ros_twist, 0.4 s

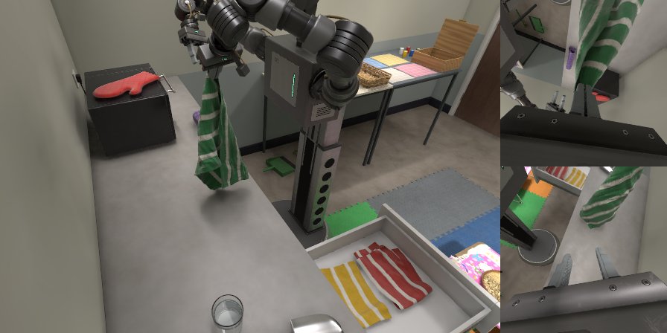R 446 -134 1332, 0 62 -79, 82 45 35, 45. L 503 205 1408, 0 -62 -79, 99 10 -8, 2. Camera 772 1011 1739, -34 -70 -63, -90 43 0

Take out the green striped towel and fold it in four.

right_twist: {linear: {x: -0.013, y: -0.049, z: -0.060}, angular: {x: 0.27, y: 0.25, z: -0.32}}
right_gripper: {position: 0.045}
left_twist: {linear: {x: 0.007, y: -0.040, z: 0.062}, angular: {x: 0.16, y: 0.20, z: 0.27}}
left_gripper: {position: 0.000}
